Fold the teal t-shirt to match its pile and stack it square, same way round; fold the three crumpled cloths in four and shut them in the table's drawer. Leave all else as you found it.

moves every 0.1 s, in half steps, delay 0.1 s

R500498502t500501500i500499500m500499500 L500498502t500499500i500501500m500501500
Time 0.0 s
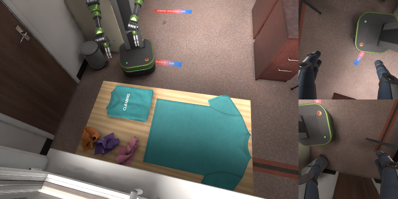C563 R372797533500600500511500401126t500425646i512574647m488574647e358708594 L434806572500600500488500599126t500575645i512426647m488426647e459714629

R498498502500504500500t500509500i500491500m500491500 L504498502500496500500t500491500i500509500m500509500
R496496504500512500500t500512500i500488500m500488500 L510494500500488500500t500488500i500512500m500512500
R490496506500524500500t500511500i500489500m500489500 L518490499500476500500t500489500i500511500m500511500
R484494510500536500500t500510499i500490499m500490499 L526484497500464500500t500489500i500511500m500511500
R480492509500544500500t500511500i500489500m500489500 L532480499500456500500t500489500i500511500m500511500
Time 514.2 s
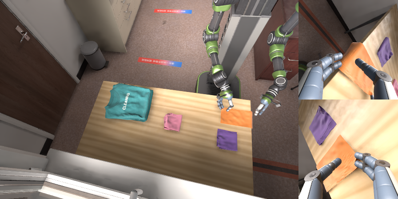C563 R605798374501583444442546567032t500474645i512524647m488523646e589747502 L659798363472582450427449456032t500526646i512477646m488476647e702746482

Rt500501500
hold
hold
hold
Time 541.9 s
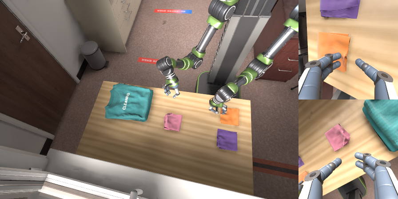C563 R509761388493596471425514565031t500475645i512524646m488524646e555760459 L593796368533593482408536517035t500526645i512475647m488475647e657754429

R487498506498498501500 L493454511497494526500
R489496503499498502500 L495452510497494526500
R489498503499496502500 L495454510497494526500
R489496503 L495454510497494526500
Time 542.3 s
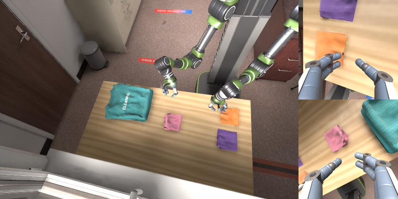C563 R506761389494595470425515564031t500475645i512524646m488524646e554759459 L591789369520596482404523514035t500526645i512475647m488475647e660756430

R491498505 L497460509498494521500
R493498504498498501500 L498468509498496515500
hold
L501490504499498504500
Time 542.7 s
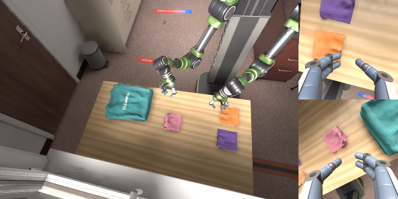C563 R504761390493595470423514563031t500475645i512524646m488524646e553759459 L589782371508598481401510511035t500526645i512475647m488475647e663758432

hold
L502498501501500502500
hold
hold
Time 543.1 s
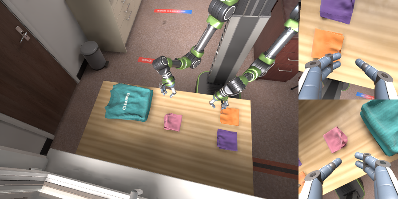C563 R504761390493595469423515562031t500475645i512524646m488524646e552759459 L589781371506598481401508510035t500526645i512475647m488475647e663759432

hold
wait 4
R510498499497498503500t500502500i500499500m500499500 L512500498m500501500
R520500496493494506500t500505498i500496499m500496499 L525500494502502501500t500493498i500506498m500506498
R531504493488488510500t500502500i500499500m500499500 L543502489506504505500t500498500i500503500m500503500
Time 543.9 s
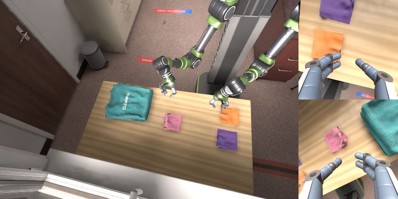C563 R504761389493595469423515562030t500476645i512524646m488524646e553759459 L590781371506598481401508510034t500526645i512475647m488475647e664759432

R539506490483484512500t500499500 L558504485508506506500t500494499i500505499m500505499
R545510489479482513500t500497501 L565506480508506506500t500486496i500511497m500512497
R547510488477482513500 L569506479510506505500t500499500i500501500m500501500
R547512488479480515500 L567508480510506505500t500504502i500497501m500497501
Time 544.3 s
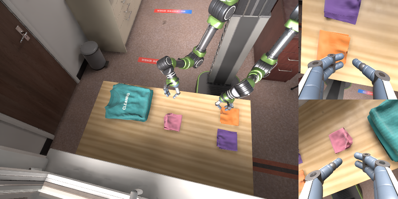C563 R510763387490591459417515553029t500476645i512522646m488523646e558762462 L599782368503599485401505514014t500515643i512484644m488484645e668760432

R546510486479480515500 L568510482511506507500
R548512486480480516500 L566516482509506508500i500497501
R552512484480480516500 L566522482508504506500
R556512483481480520500 L562528483508504506500
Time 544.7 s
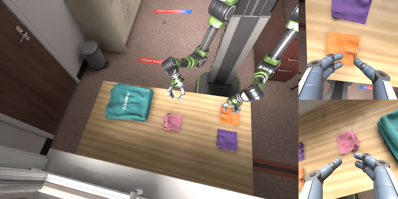C563 R517765384488584447410513542030t500476645i512523646m488523646e565765466 L609784365498600491402500517026t500522645i512479646m488479646e674762431

R557510483482478522500 L558534485510504505500
R557510483484478522500 L557540487511504507500
R558510485484478522500 L554542486509504508500
R558510485484478522500 L554542486509502508500
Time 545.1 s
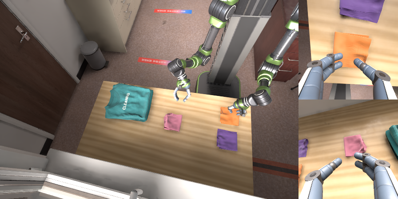C563 R526767381485577438405505529030t500476645i512523646m488523646e573768470 L619790362494600496402495520026t500522645i512479646m488479646e680763431

R556510485484480522500 L553542488508502506500
R548508488487482519500 L545534491507502504500
R537506491489486514500 L535526492506502505500
R524504495494492508500 L522516496
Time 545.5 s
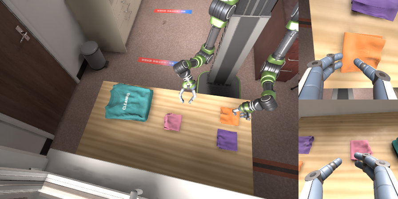C563 R535768378484569430402495518030t500476645i512523646m488523646e580770475 L627797360491600501403491521026t500522645i512479646m488479646e684765432

hold
hold
hold
hold
L495508504
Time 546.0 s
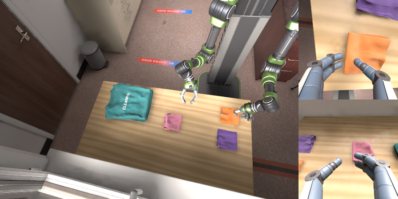C563 R537769378484567428402493516030t500476645i512523646m488523646e582770476 L628799360490599502403489521026t500522645i512479646m488479646e685765432

L490518503500502500500
L491526505
L495528504
L499520502
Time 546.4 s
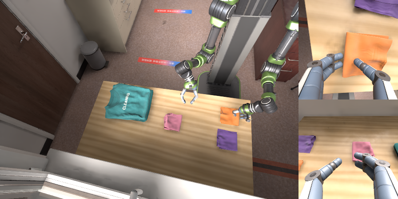C563 R537769378484567428402493516030t500476645i512523646m488523646e582770476 L627802360490599502403489522026t500522645i512479646m488479646e685765432

hold
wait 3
L501500502
L501504502499498498500
L501506502
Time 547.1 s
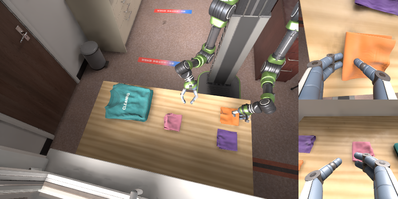C563 R537769378484567428402493516030t500476645i512523646m488523646e582770476 L627804360490599502403489522026t500522645i512479646m488479646e685765433

L501508502
L501506502
L501508502
hold
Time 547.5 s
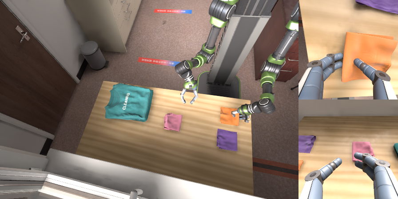C563 R537769378484567428402493516030t500476645i512523646m488523646e582770476 L627805360491600502403490521026t500522645i512479646m488479646e685765433

Li500500501m500499501
L501506502
L501504502501500502500t500501500i500499501
Li500499501
Lm500498501
Li500499501
hold
Lm500498501
hold
Lt500495500i500504500m500504500
Li500505500
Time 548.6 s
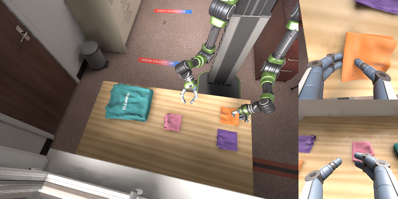C563 R537769378484567428402493516030t500476645i512523646m488523646e582770476 L627805360490600502403490521027t500523645i512479646m488479646e685765433

Lt500495500m500505500
L501504502t500495500i500504500m500504500
Lt500495500i500504500m500504500
Lt500495500i500504500m500504500
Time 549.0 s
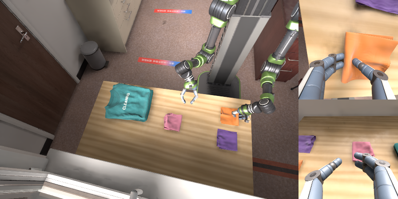C563 R537769378484567428402493516030t500476645i512523646m488523646e582770476 L627805360490600502403490521017t500518645i512483646m488483646e685765433

Lt500495500i500504501m500504501
L503504503t500495500i500504501m500504501
L503506503t500494500i500505500m500505500
Lt500493499i500506499m500506499
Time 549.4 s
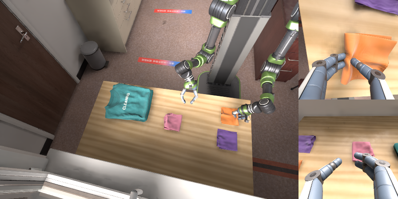C563 R537769378484567428402493516030t500476645i512523646m488523646e582770476 L626805360490599502403490521010t500514646i512486647m488486647e685765433

Lt500498499i500507499m500507499
Li500507499m500506499
L502506501i500507499m500506500
Li500506500m500506500
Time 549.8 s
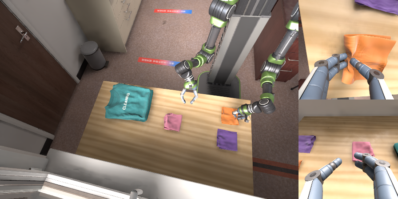C563 R537769378484567428402493516030t500476645i512523646m488523646e582770476 L626805360490599502403490521004t500512646i512491647m488491647e685765433

Li500506500m500506500
Li500507499m500507499
Lt500494498i500505498m500505498
Lt500486494i500511495m500510495
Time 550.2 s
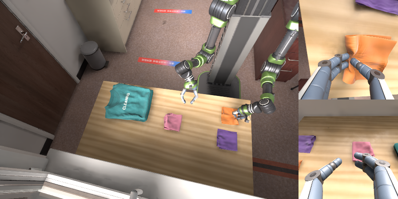C563 R537769378484567428402493516030t500476645i512523646m488523646e582770476 L627805360490599502403490521001t500513646i512495648m488495648e685765433

L501504504t500478489i500516491m500516491
Lt500478489i500517491m500517491
Lm500517491
L501504502i500517491
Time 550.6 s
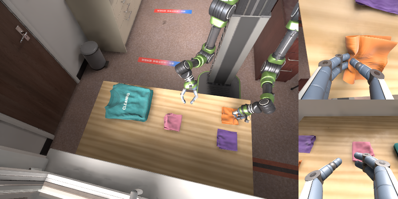C563 R537769378484567428402493516030t500476645i512523646m488523646e582770476 L627805360490599502403490521000t500511645i512496647m488496647e685765433

L501506502
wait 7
L501496504t500480490i500516492m500516492
L499488504499500498500i500515492
L495474504497500497500t500481491m500515492
L493460504
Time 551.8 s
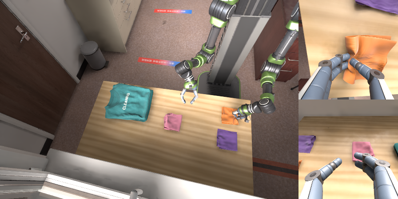C563 R537769378484567428402493516030t500476645i512523646m488523646e582770476 L627804360490599502403490521000t500511645i512496647m488496647e685765433

L489452505495500497500i500514493m500514493
L485450507495500497500t500482492
L483452505495500497500
L481452506495500497500
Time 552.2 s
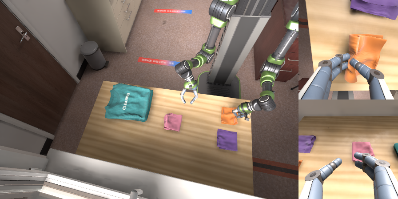C563 R537769378484567428402493516030t500476645i512523646m488523646e582770476 L625798361492600499403492521000t500511645i512496647m488496647e684765433

L481454506497500497500
L479452506495500497500
L481454506495500497500t500483492
L483454507495500497500
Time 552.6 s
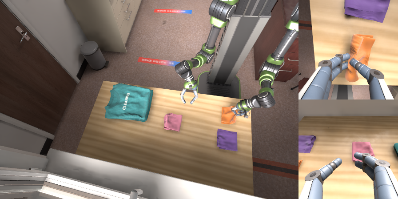C563 R537769378484567428402493516030t500476645i512523646m488523646e582770476 L621790361494600497402494521000t500511645i512496647m488496647e681764431

L487452506495500497500
L491450505495500497500
L497448503493500498500
L501450502491500498500
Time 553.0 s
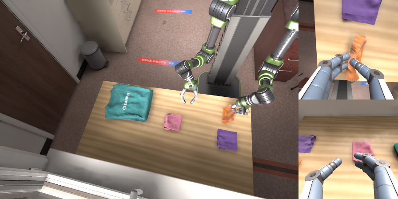C563 R537769378484567428402493516030t500476645i512523646m488523646e582770476 L619782362495600494402497521000t500511645i512496647m488496647e679763430

L504450501489500499500
L507450502489500499500
L509448502491500498500
L509450502491500498500
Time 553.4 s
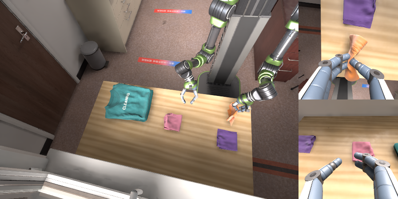C563 R537769378484567428402493516030t500476645i512523646m488523646e582770476 L619774362496599489402499521000t500511645i512496647m488496647e678762429

L506456500
L506468500494500500500
L504480501
hold
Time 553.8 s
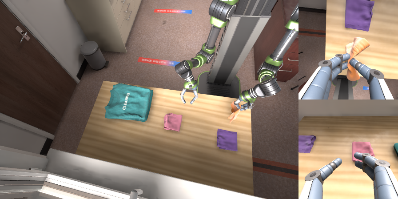C563 R537769378484567428402493516030t500476645i512523646m488523646e582770476 L620767362497599484402500521000t500511645i512496647m488496647e676761427

hold
L502498501
hold
hold
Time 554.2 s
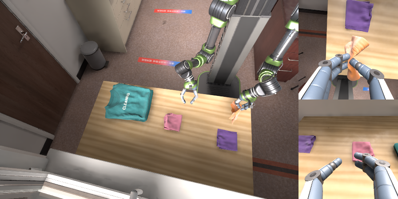C563 R537769378484567428402493516030t500476645i512523646m488523646e582770476 L620766362497599483402500521000t500511645i512496647m488496647e676761427

hold
hold
hold
hold
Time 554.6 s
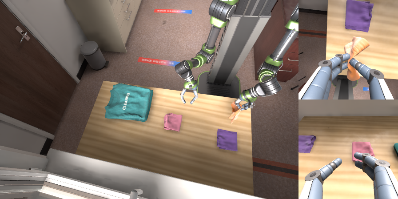C563 R537769378484567428402493516030t500476645i512523646m488523646e582770476 L620766362497599483402500521000t500511645i512496647m488496647e676761427

hold
hold
hold
hold
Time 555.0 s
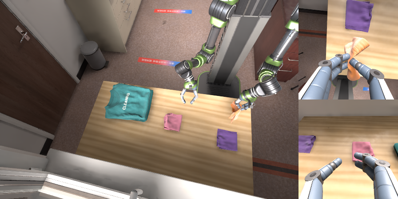C563 R537769378484567428402493516030t500476645i512523646m488523646e582770476 L620766362497599483402500521000t500511645i512496647m488496647e676761427

hold
hold
hold
hold
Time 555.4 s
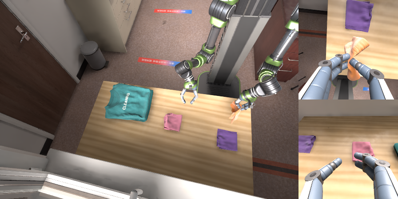C563 R537769378484567428402493516030t500476645i512523646m488523646e582770476 L620766362497599483402500521000t500511645i512496647m488496647e676761427

hold
hold
hold
hold
B499497500
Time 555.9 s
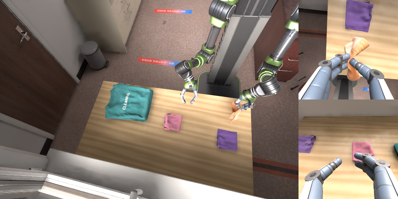C563 R537769378484567428402493516030t500476645i512523646m488523646e582770476 L620766362497599483402500521000t500511645i512496647m488496647e676761427

B497492500
B494486500
B492480500
B489474500
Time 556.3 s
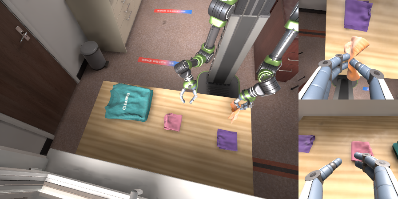C563 R535769379483567428402493516030t500476645i512523646m488523646e579770478 L618766363496599484402500521000t500511645i512496647m488496647e674761429

B487469500
B485465499
B484460499
B482455499
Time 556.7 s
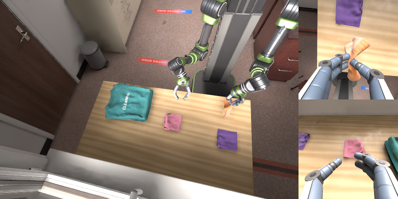C563 R524769387484567428402493516030t500476645i512523646m488523646e569770485 L607766371497599483402500521000t500511645i512496647m488496647e663761436

B480450500
B478447500
B477443500
B475440499
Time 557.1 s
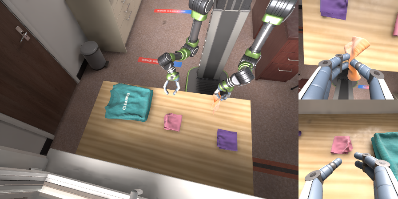C563 R506769399483567428402493516030t500476645i512523646m488523646e551770497 L589766382497599483402500522000t500511645i512496647m488496647e645761448

B474436499
B473434499
B472431500
B471430499
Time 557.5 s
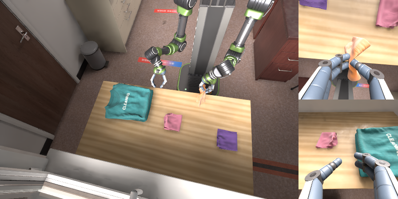C563 R483769415483567428402493517030t500476645i512523646m488523646e528770513 L566766398497599483402500522000t500511645i512496647m488496647e622761463

B471428499
B471428499
B470427500
B470427500
